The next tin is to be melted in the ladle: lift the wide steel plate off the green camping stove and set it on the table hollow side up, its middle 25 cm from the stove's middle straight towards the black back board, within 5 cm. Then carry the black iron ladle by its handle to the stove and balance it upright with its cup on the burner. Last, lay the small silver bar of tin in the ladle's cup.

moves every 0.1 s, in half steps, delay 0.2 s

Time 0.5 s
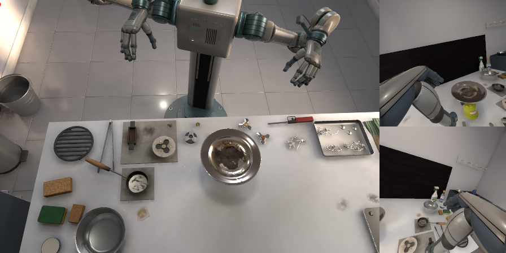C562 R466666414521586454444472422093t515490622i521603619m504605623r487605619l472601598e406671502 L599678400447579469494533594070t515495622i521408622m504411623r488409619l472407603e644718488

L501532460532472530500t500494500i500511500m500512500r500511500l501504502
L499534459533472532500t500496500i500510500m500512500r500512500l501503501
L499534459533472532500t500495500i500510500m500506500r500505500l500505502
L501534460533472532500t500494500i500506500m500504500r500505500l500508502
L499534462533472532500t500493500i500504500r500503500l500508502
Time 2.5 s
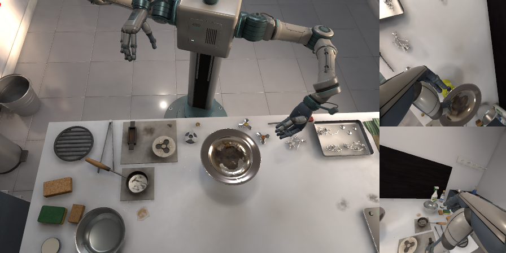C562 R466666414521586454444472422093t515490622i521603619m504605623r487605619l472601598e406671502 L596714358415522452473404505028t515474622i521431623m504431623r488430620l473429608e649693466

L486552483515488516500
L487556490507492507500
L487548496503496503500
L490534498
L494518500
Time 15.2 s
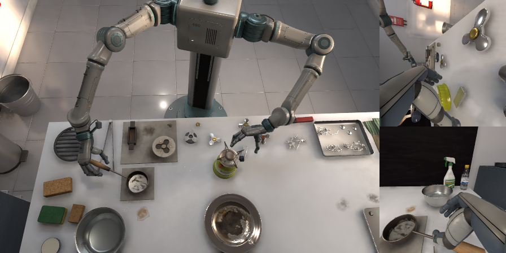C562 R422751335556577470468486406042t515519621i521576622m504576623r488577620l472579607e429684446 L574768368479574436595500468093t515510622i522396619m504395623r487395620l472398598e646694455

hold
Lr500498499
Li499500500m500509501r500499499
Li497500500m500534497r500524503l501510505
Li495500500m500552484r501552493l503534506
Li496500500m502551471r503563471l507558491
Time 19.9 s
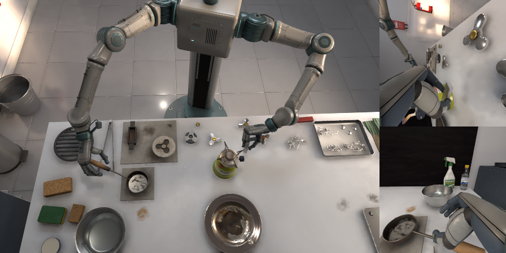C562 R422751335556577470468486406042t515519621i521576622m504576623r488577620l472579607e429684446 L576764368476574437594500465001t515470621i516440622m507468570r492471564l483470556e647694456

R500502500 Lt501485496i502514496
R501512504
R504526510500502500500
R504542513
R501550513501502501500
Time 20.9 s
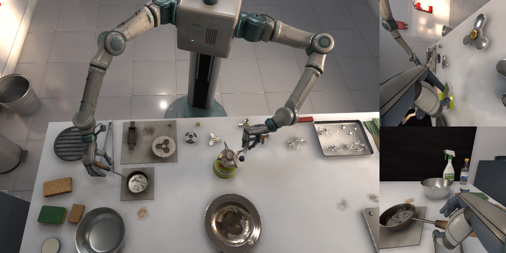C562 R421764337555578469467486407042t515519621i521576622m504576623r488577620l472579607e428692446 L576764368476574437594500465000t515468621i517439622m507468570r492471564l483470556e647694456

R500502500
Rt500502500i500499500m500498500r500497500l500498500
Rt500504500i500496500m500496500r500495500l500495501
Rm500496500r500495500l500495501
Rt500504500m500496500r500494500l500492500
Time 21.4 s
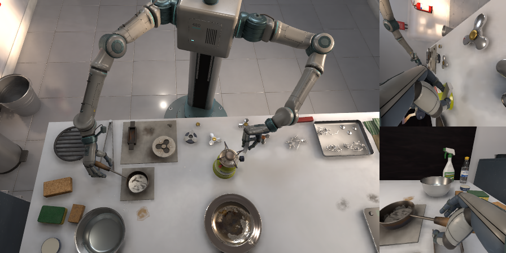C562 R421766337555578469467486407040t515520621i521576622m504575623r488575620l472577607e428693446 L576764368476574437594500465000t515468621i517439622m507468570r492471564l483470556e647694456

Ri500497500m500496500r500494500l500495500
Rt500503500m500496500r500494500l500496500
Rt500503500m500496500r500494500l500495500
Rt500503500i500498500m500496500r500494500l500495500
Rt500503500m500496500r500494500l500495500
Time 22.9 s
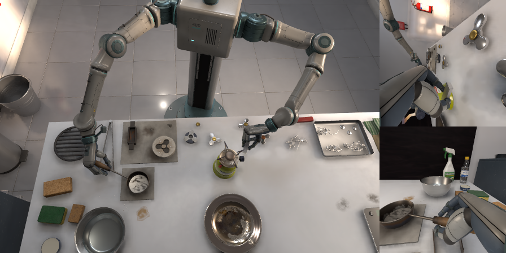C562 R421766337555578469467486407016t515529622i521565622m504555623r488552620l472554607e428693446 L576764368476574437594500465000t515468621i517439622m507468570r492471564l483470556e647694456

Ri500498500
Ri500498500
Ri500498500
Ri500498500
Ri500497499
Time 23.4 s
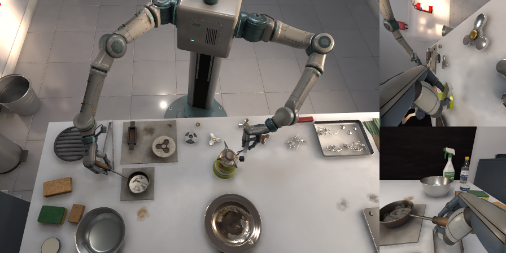C562 R421766337555578469467486407013t515529622i521562623m504551623r488552620l472553607e428693446 L576764368476574437594500465000t515468621i517439622m507468570r492471564l483470556e647694456

Ri500497499
hold
Ri500501500
Ri500502501
hold
hold
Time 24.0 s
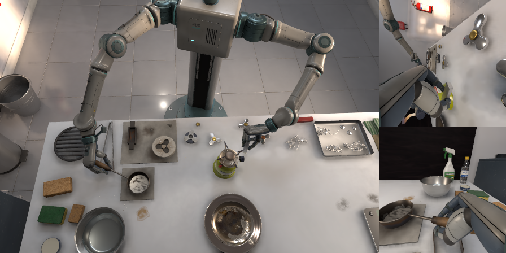C562 R421766337555578469467486407011t515529622i521560622m504551623r488552620l472553607e428693446 L576764368476574437594500465000t515468621i517439622m507468570r492471564l483470556e647694456

Ri500498499
Ri500496499
Ri500499500 Lt500486495
Ri500501500
hold
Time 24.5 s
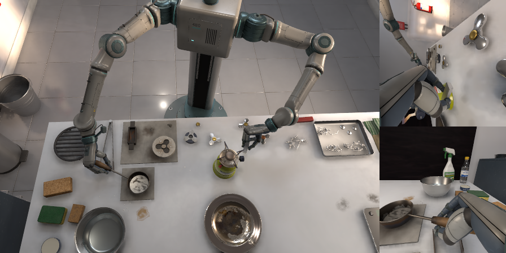C562 R421766337555578469467486407010t515529622i521558622m504551623r488552620l472553607e428693446 L576764368476574437594500465000t515468621i517439622m507468570r492471564l483470556e647694456

Ri500497499
Ri500496499
hold
Ri500502501
Ri500501500
Ri500497499 Lt503486495
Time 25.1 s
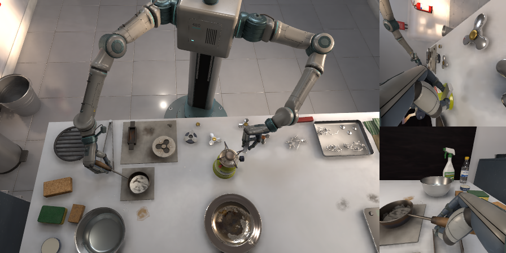C562 R421766337555578469467486407010t515529622i521557622m504551623r488552620l472553607e428693446 L576764368476574437594500465000t513468621i517439622m507468570r492471564l483470556e647694456

Ri500498499
Ri500503501
Rt501512497m500498499l500501500
Rt502521493i499498499m500495497
Rt503528488i499490497m501493496
Rt505529486i499488496m501493497
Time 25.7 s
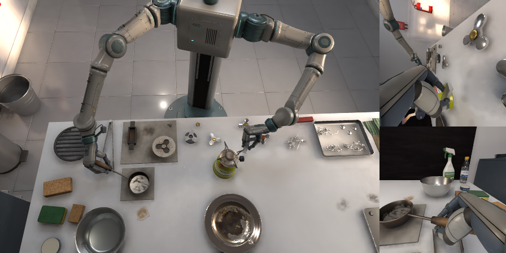C562 R421766338555578469467486407007t515533621i521559622m504550622r488552620l472554607e428693446 L576764368476574437594500465000t514468621i517439622m507468570r492471564l483470556e647694456

Rt504522490m500496498
Rt504523489i500484494m500493497r500498500l500498500
Rt505526487i500482494m500492497
Rt505527485i500481493m501492496 Lt504486495
Rt505528485i499480493m501492496r500499500l500499500
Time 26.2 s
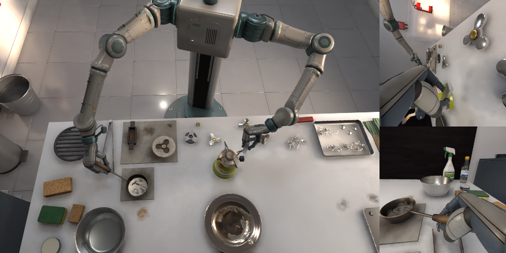C562 R421766337554578470467486406000t514539620i521559622m504546621r488551620l472553607e428693446 L576764368476574437594500465000t514468621i517439622m507468570r492471564l483470556e647694456

Rt506530484i499479492m502492497r500498500l500498500
Rt506532482i500478491
Rt507534480i503478491m502491495
R499496501t506530484i502481493m501491495
R499494501499500496500t504524489i500485495m501494497
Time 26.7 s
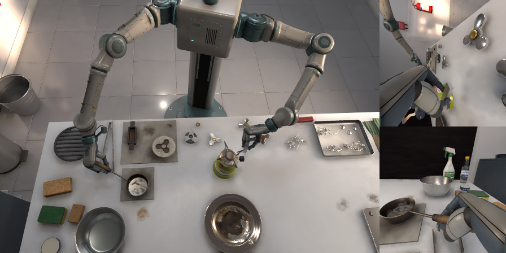C562 R421766337554579470467486406000t514540620i520557621m504545622r488548620l472551606e428693446 L576764368476574437594500465000t515468621i517439622m507468570r492471564l483470556e647694456

Ri497486495m501495497
Rt504526487
R501496501t505529484i498485494m501494496
Rt505526486i499486495m501495497
R501494501t505526487
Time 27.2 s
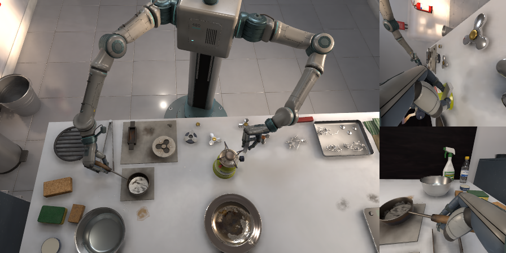C562 R421766337554578470467487406000t514539621i521557622m504544621r488548620l472550606e428692446 L576764368476574437594500465000t515468621i517439622m507468570r492471564l483470556e647694456

R500486500t505527486i498484494m500493496
R499474501t504528485m499491494
R499460501t505531482i499483493m499490494
R500450503497500494500t507534479i500480492
R500444503t507534479
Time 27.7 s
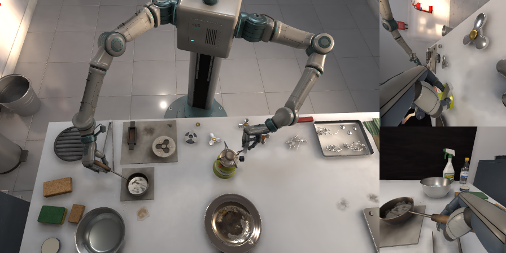C562 R421761337554578470467487406000t514539621i519557621m504544621r488548620l472550606e427689446 L576764368476574437594500465000t515468621i517439622m507468570r492471564l483470556e647694456

R501448501t507534479i501478491r500499500l500499500
R501462501m501491494
R501476501
R499488501497500494500
hold
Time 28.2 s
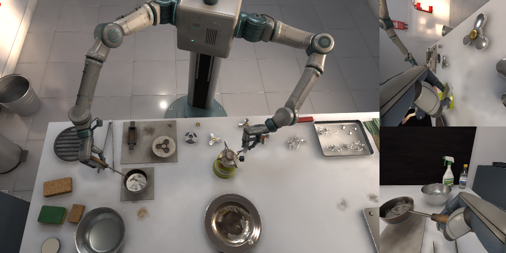C562 R421751338555578469467487407000t515540621i521557621m505543621r488547620l472550606e426681448 L576764368476574437594500465000t515468621i517439622m507468570r492471564l483470556e647694456

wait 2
R501496501
Lt501485494i501514496
R501496501
R501498501
hold
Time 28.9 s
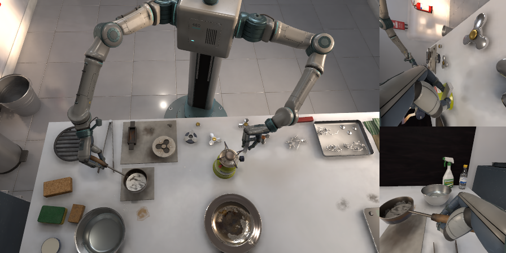C562 R421750337555577469467486407000t515540621i521557621m505543621r488547620l472550606e426681449 L576764368476574437594500465000t515468621i516439622m507468570r492471564l483470556e647694456

hold
R501496501
hold
R507492502499498496500 L500492503501496499500
R517484500499496496500 L499480504503492500500
R535472499500494497500e510472496 L496462504506486500500
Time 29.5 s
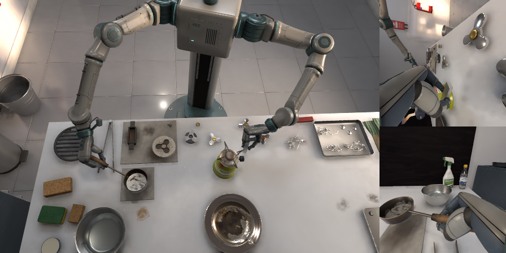C562 R422750337556577470467487406000t515540621i521557621m505543621r488547620l472550606e426680449 L576764368477575437594500466000t515467621i516438622m507468570r492471564l483470556e647694456

R552462499500490497500 L493444507509480497500
R571450498500486497500 L493430510511474497500
R581444500503482497500 L493420513513468499500
R588438498503482497500 L491416511514466497500
R588440498503482497500 L491416511514466497500
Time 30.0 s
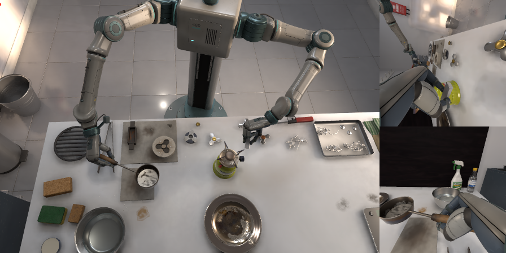C562 R437740337558578477478488403000t515540621i521557621m505543621r488547620l472550606e431670448 L574748370491580440599500486000t515467621i516438622m507468570r492471564l483470556e648694463

R586440497501482496500 L490416510514464497500
R583440497504482496500 L491416508514464497500
R586440497504482496500 L490414510514466497500
R586438497501482496500 L490416510514466497500
R589444497501482496500 L491422508513468496500
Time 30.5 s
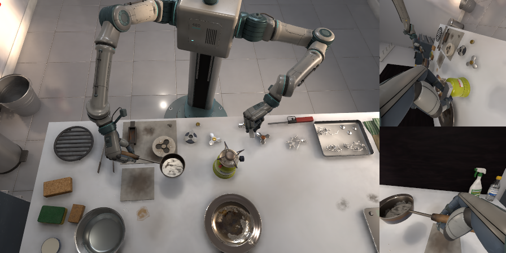C562 R461725338560580490494492400000t515540621i521557622m505543621r488547620l472550606e440658446 L573726372511587451598498518000t515467621i516438622m507468570r492471564l483470556e648692462

R589452497501482496500 L493432507511472497500
R593466496501480496500 L494448506510478499500
R598478494501480496500 L496464504506486500500
R602488496501480496500 L499480501501492499500
R600494497499480496500e548508475 L501494501
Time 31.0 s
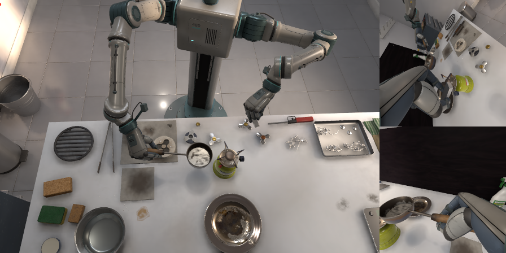C562 R486715338560580503512494401000t515540621i521557621m505543621r488547620l472550606e451654443 L571710374522590464591494540000t515467621i516438622m507468570r492471564l483470556e646687454

R595500497499480496500e548514475 L500498503500500500500
R588504498500484494500e537520478
R568508501500490494500e524516485
R548510504500494497500e516510490 Lt501486495
R531510506500496497500e506508494
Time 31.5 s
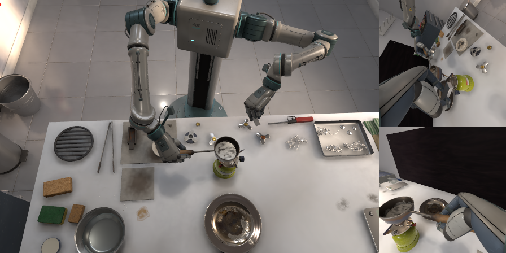C562 R510716338559580512527494404000t515540621i521557621m505543621r488547620l472550606e463657437 L571709374523590464591493542000t515467621i516438622m507468570r492471564l483470556e646687453

R518508505e500506497
R508502503e497504497 L500500500
Re496502499
R499498501503500494500
hold
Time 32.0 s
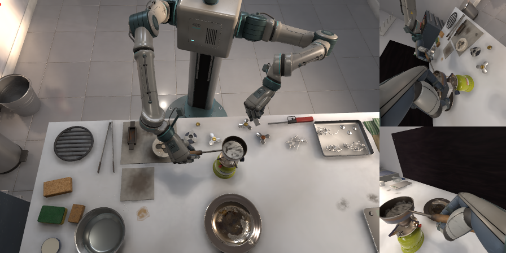C562 R515718339558580513529494405000t515540621i521557621m505543621r488547620l472550606e465658437 L571709374523590464591493541000t514467621i516438622m507468570r492471564l483470556e646687453

hold
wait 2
Rt505534479i499479491m501491494
R499496501
hold
R499496501
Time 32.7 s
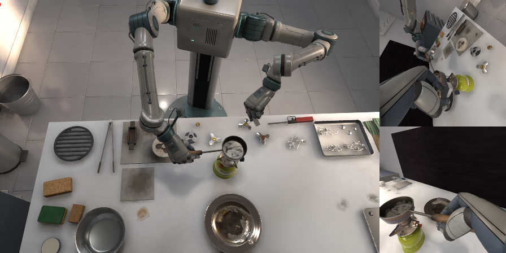C562 R515718339559580514529495404000t515540620i521556621m505543621r488547620l472550606e465658436 L571709374523590464591493541000t514467621i516438622m507468570r492471564l483470556e646687453

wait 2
R499502499
R497508497503500497500
R499516496
R499520496503498497500
R499520499
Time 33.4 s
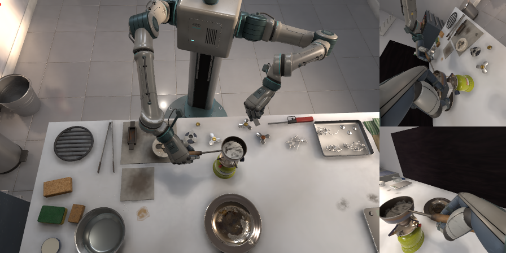C562 R515719338558580514529496404000t515540620i521556621m504543620r488547620l472550606e465660435 L571709374523590464591493541000t514467621i516438622m507468570r492471564l483470556e646687453

R499514499
R499508501501500496500
R499506501500500500500t504526486i499484494m501493496
Rt501509497i500495499m500498499
R501500501t500499500i500501500m500501500r500501500l500501500
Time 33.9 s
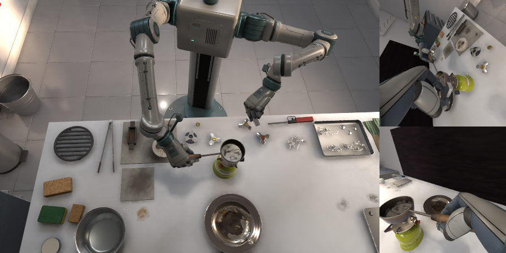C562 R514724338558580516530497405000t515540620i521557621m504543620r488547620l472550606e466663434 L571709374523590464591493541000t514467621i516438622m507468570r492471564l483470556e646687453

Rt500497500i500502501m500503500r500504500l500503501
Rt500496500i500504501m500506501r500506500l499505501
Rt500484500i500516501m499527503r499520500l500522502
Rt500480499i499519500m500521501r500518500l500521501
Rt500488500i500513500m500518500r500517500
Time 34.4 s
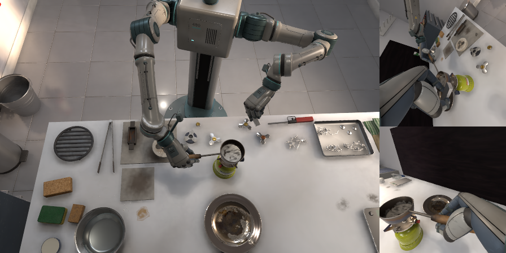C562 R514724338558580516530497405006t515534621i521562623m504549622r488553620l471554607e466663434 L571709374523590464591493541000t514467621i516438622m507468570r492471564l483470556e646687453

Rt500497500i500501499l501507499
Rt500502501i500496499
Rm500502500r500501499l501502500
hold
hold
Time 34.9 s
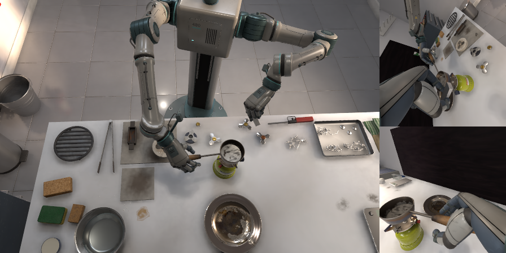C562 R515724338558580516530497405037t515521622i521573623m504573623r487573620l472575608e466663434 L571709374523590464591493541000t514467621i516438622m507468570r492471564l483470556e646687453

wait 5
R501496499 L493500493500502500500
R503488500t500494500i500506500m500506500r500507500l500506499 L485502481
R504476499t500493500i500507500m500507500l500507499 L474504464500504500500
R507462499r500506500 L464506451500506500500
R508446500 L454508441500508500500
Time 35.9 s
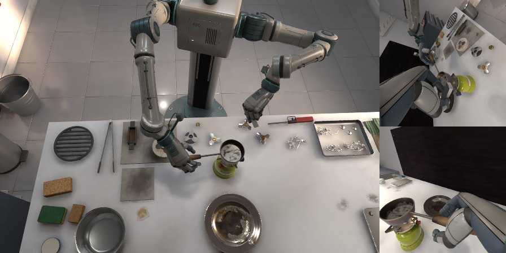C562 R515722338558580516530497405045t515517622i521578623m504578623r487578619l472580607e466662434 L568709370523590464591493540000t514467621i516438622m507468570r492471564l483470556e644685449

R510432504 L447508434500510500500
R507420513 L449514436500508500500
R504414524 L454518441499506501500e461496449
R497408537 L464518454
R492408547 L474518467
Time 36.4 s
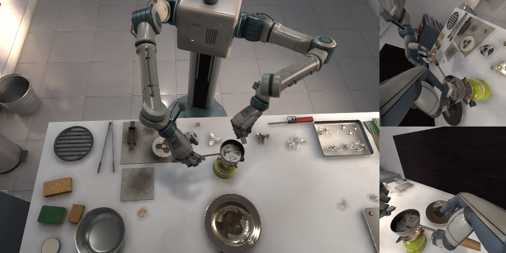C562 R517703340558580516530497405050t515515622i521580623m504580623r487581619l472582606e467652439 L556713353520591463594493533000t514467621i516438622m507468570r492471564l483470556e634679433

R489416547 L483512477
R491430542 L490508487
R492448530 L494504494
R497470517 L499502499
R498486507
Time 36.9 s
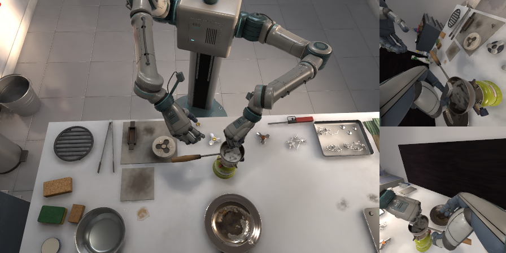C562 R514683351558580515530497405050t515515622i521580623m504580623r487581619l472582606e465638451 L551716347520591462594493533000t514467621i516438622m507468570r492471564l483470556e629680428

hold
hold
hold
L499506499
L497516497
L497528497500502500500
